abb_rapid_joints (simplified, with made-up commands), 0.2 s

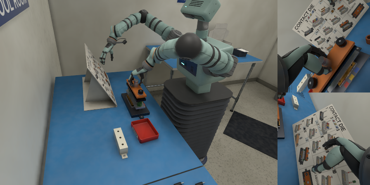R joints 114 85 -108 106 116 -43 15, 549 -263 189, 0 0 -100, 82 57 0, 70, tips 12 -2 104, 20 80 105, 6 81 105. L joints 120 44 -100 125 84 -78 127, 435 4 150, -2 0 -100, -98 22 1, 30, tips 13 -18 104, 20 -60 105, 5 -61 105. Torso joints 203. Base. Camera 732 786 619, -32 -78 -53, -94 33 7
T_ROB_R: MoveAbsJ [114.3,84.9,-108.0,105.7,115.6,-42.5,15.1], v10, fine, tool0;
T_ROB_R: g_MoveTo 69.9;
T_ROB_R: Set_thumb [12.3,-1.9,104.2];
T_ROB_R: Set_index [20.1,80.5,105.0];
T_ROB_R: Set_middle [5.9,80.8,105.1];
T_ROB_L: MoveAbsJ [119.9,43.7,-100.1,125.0,83.5,-77.9,127.2], v10, fine, tool0;
T_ROB_L: g_MoveTo 30.3;
T_ROB_L: Set_thumb [12.6,-17.7,104.3];
T_ROB_L: Set_index [20.3,-60.5,105.0];
T_ROB_L: Set_middle [5.0,-60.8,105.2];
Set_torso [203.3];
Set_base [0.0,0.0,0.0];

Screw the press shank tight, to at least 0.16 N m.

T_ROB_R: MoveAbsJ [114.2,84.9,-108.0,105.8,115.5,-42.4,15.1], v10, fine, tool0;
T_ROB_R: Set_thumb [12.4,-1.8,104.2];
T_ROB_R: Set_index [20.0,80.9,104.8];
T_ROB_R: Set_middle [5.9,81.0,105.1];
T_ROB_L: MoveAbsJ [130.1,32.4,-107.0,118.4,102.0,-87.8,156.5], v300, fine, tool0;
T_ROB_L: g_MoveTo 28.1;
T_ROB_L: Set_thumb [12.6,-19.7,104.3];
T_ROB_L: Set_index [20.3,-59.5,105.0];
T_ROB_L: Set_middle [5.0,-58.8,105.2];
